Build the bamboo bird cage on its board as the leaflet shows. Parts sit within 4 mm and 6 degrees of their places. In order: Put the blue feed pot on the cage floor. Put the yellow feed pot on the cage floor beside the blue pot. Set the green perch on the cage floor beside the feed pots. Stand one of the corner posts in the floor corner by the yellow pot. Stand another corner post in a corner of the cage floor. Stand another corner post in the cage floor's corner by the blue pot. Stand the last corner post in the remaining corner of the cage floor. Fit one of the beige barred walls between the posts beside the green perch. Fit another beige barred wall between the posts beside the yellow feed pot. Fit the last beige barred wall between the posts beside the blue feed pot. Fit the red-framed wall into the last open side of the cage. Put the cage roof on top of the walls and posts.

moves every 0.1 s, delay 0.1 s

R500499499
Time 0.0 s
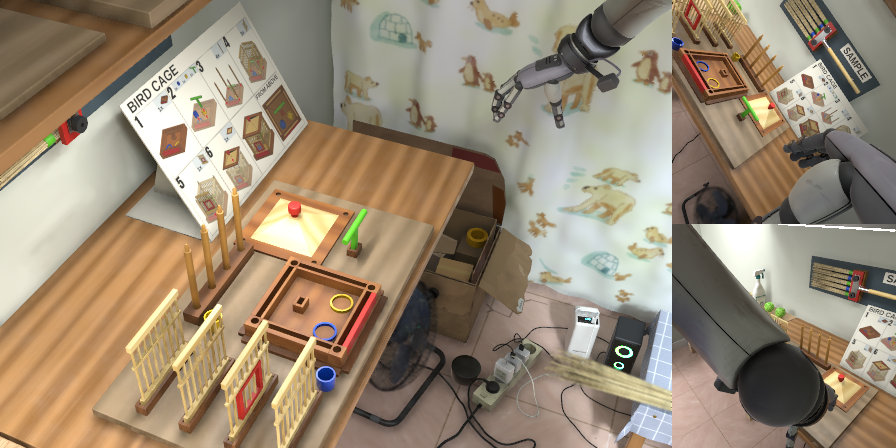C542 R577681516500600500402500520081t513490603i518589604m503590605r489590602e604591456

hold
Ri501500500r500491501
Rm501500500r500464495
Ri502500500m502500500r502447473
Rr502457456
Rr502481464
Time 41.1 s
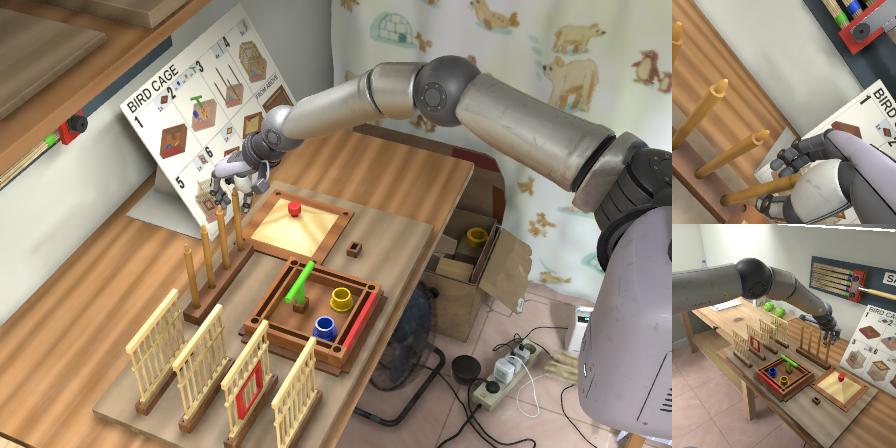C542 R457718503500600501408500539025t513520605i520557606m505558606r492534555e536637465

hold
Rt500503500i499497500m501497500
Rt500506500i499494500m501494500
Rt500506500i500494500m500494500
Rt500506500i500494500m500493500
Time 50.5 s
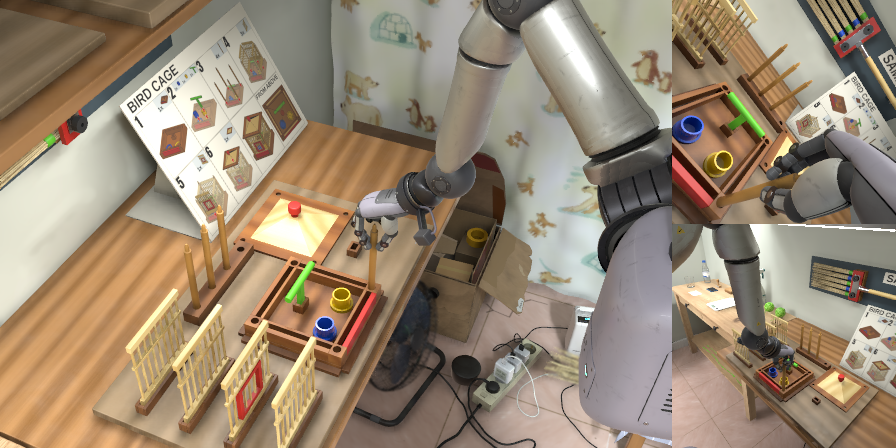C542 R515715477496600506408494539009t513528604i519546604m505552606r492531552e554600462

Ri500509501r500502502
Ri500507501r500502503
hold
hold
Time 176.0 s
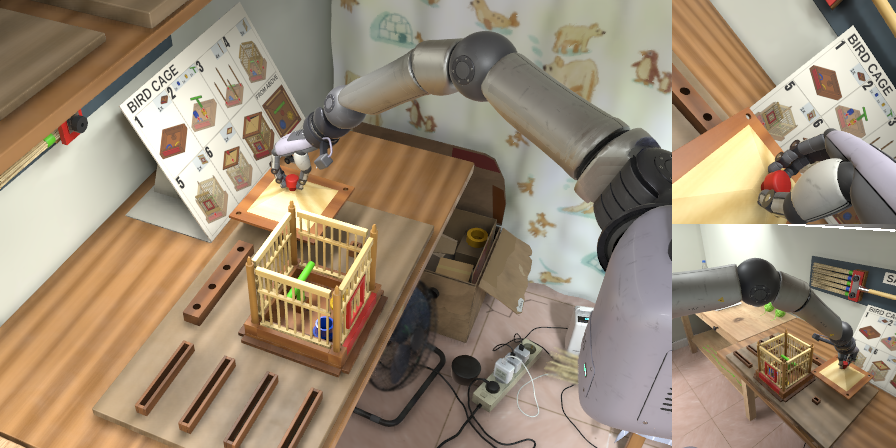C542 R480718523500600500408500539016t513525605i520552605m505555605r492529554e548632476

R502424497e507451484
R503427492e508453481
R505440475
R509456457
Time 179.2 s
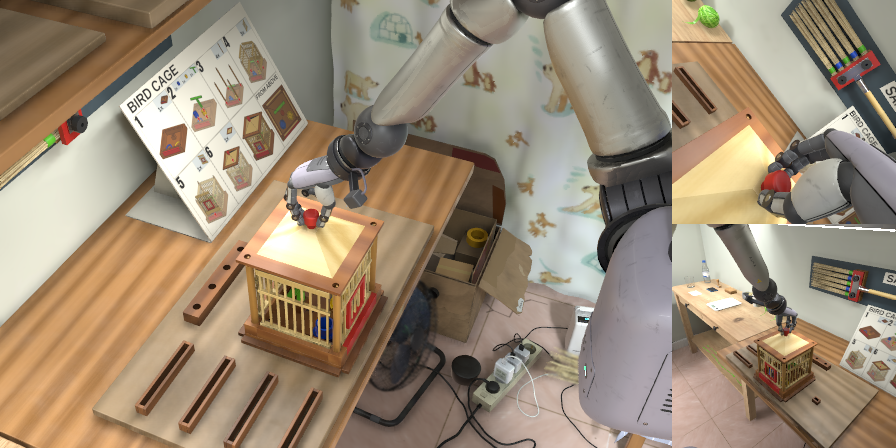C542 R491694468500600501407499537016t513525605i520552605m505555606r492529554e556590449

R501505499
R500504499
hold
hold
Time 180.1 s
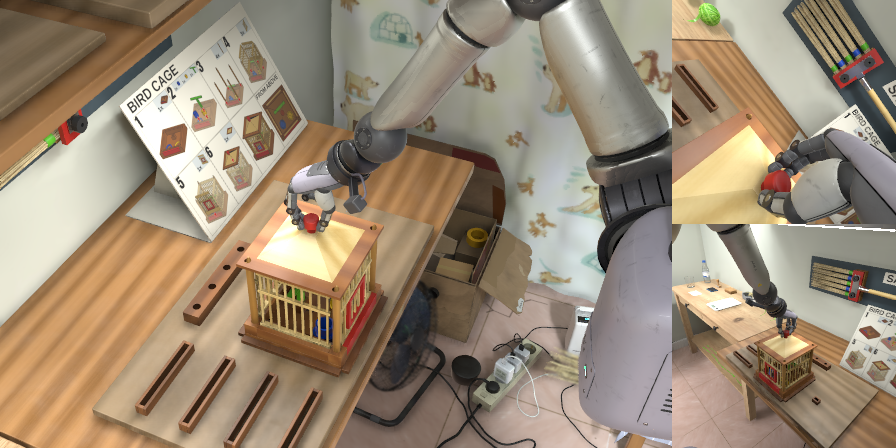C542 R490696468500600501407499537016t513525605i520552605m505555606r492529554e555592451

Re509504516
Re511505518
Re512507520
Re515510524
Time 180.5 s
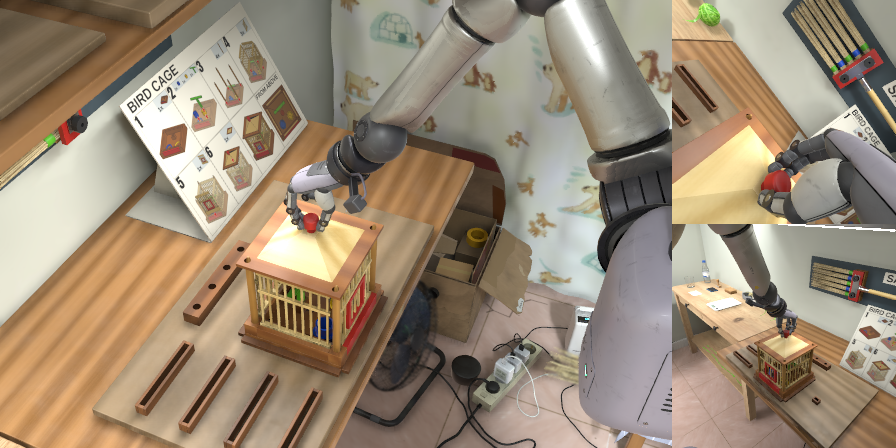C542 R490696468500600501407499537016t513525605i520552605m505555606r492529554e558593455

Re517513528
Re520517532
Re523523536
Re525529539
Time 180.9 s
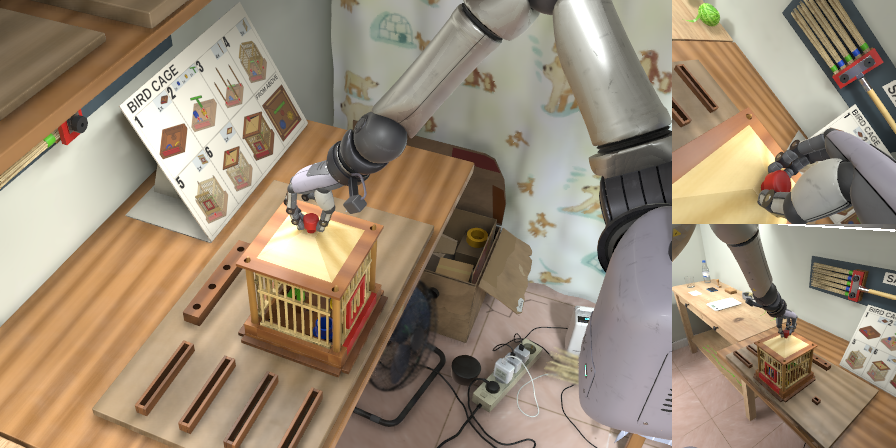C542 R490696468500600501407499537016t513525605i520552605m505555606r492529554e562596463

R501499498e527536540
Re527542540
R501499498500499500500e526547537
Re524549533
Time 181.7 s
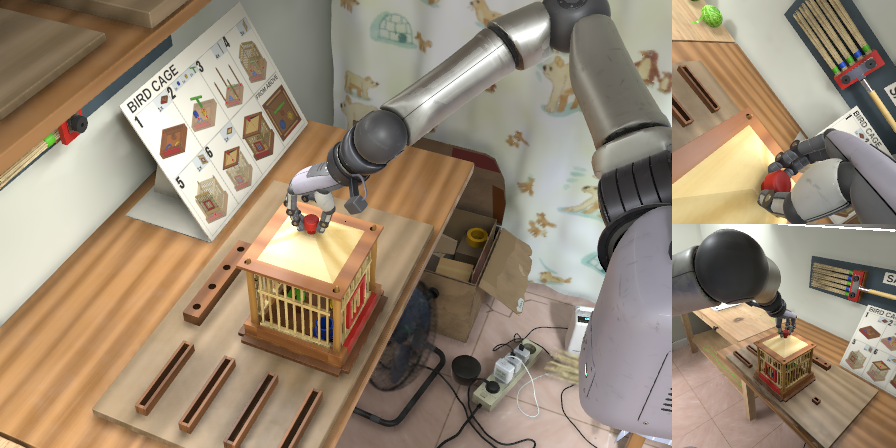C542 R490696468500600501407500536016t513525605i520552605m505555606r492529554e577621485

Rt500499500i500501500m500501500r500500499
Rt500498500i500502500m500502500r500501499
Rt500497500i500503500m500503500
R500499499t500496500i500504500m500504500
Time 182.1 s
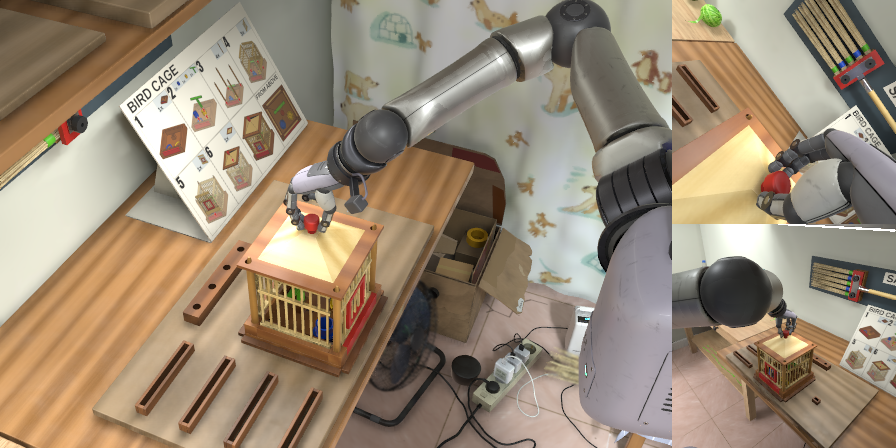C542 R491696468500600501407499536020t513522605i521554606m505557606r492529554e579628488

Rt500489500i500513500m500511500r500502501
Rt500482500i499520500m500518500r500503501
Rt500482500i499520500m500517500r500503501
Rm500511499
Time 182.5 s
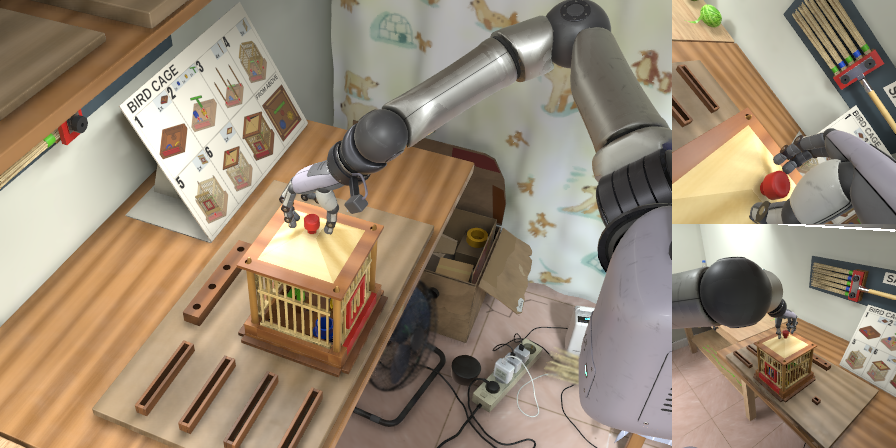C542 R491696468500600501407499536049t513509605i520570606m505571606r492532554e579628488

Rr500501501
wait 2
Rr500501500
R500498499
R500492499e503502501
R501483498e506501501
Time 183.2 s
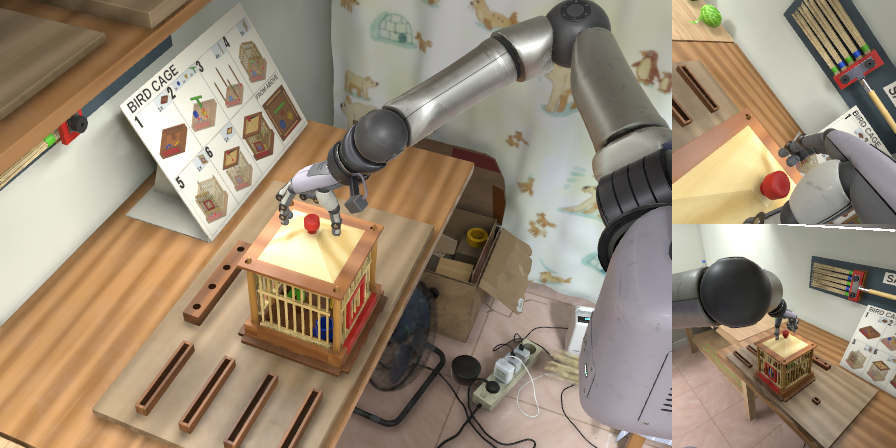C542 R491696468500600501407499536066t513500605i520579606m505579605r492534555e579628488

R504472491e507498500
R507463482500501500500e507494499
R512462467
R517465455500502499500
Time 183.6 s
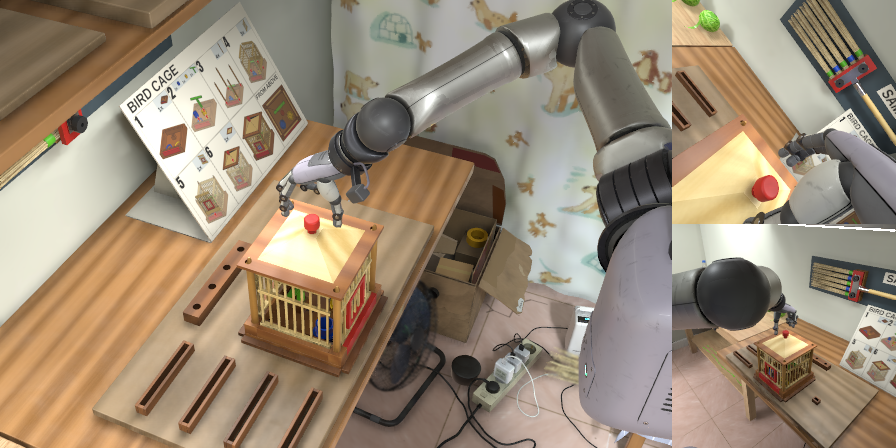C542 R491689467499600501407499536066t513500605i520579606m505579605r492534555e581628488

R521470446
R523473443
R523476444500501500500
R521480450
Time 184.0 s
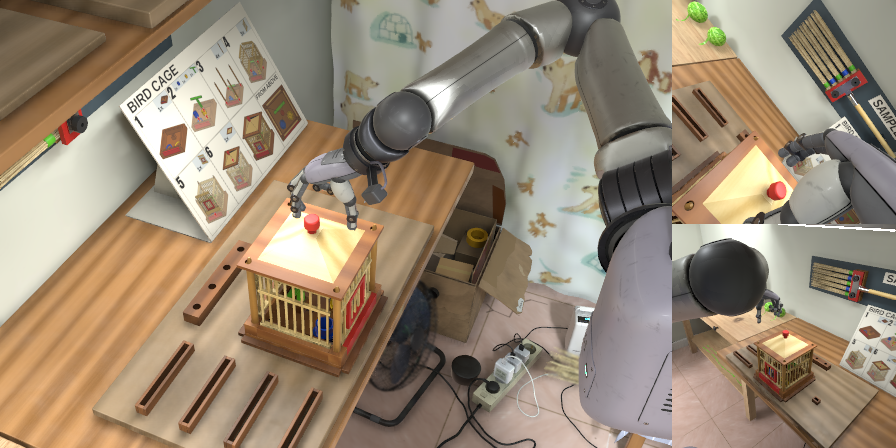C542 R497679452500600501407500538066t513500605i520579606m505579605r492534555e580622486

R516489462500501500500
R510499474
R505504485
hold
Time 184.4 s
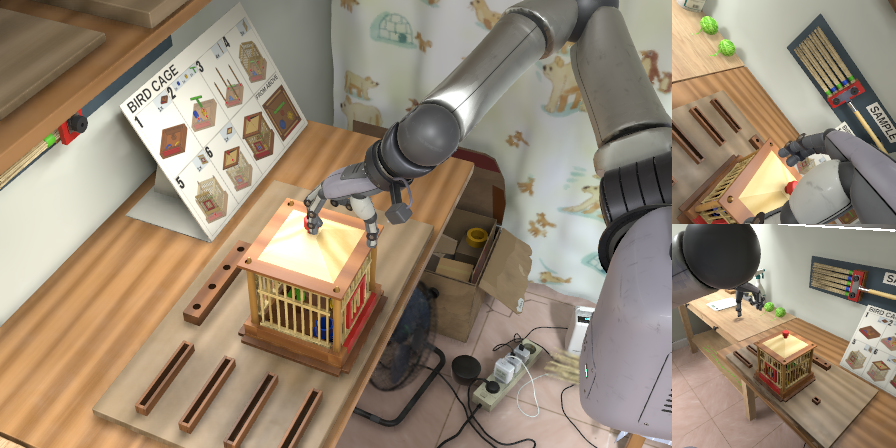C542 R503675439500600501408499539066t513500605i520579606m505579605r492534555e577616483

hold
hold
hold
hold
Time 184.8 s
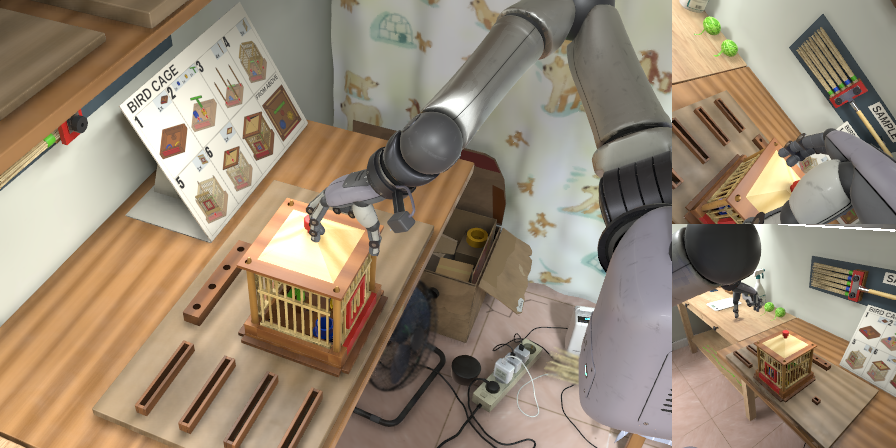C542 R503676437500600500408500539066t513500605i520579606m505579605r492534555e576615482

hold
hold
hold
hold
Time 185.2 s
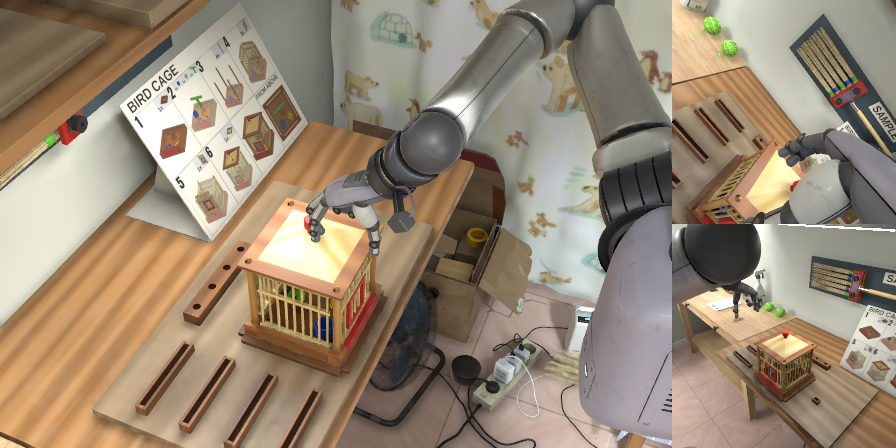C542 R503676437500600500408500539066t513500605i520579606m505579605r492534555e576615482

hold
hold
hold
hold
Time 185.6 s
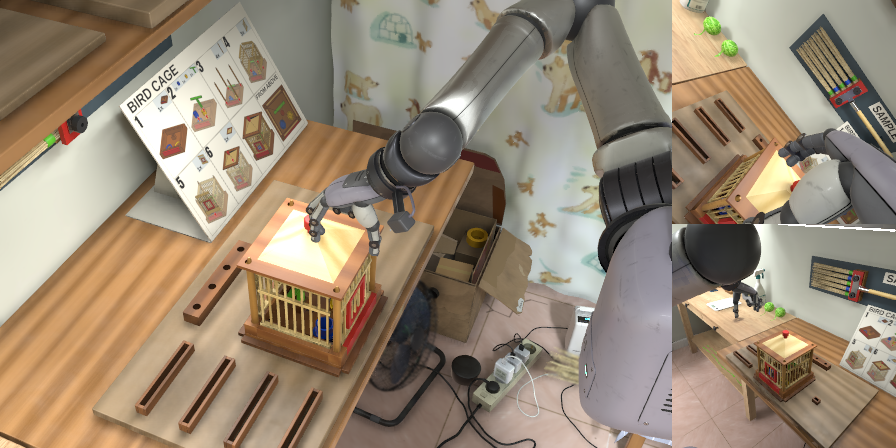C542 R503676437500600500408500539066t513500605i520579606m505579605r492534555e576615482

done
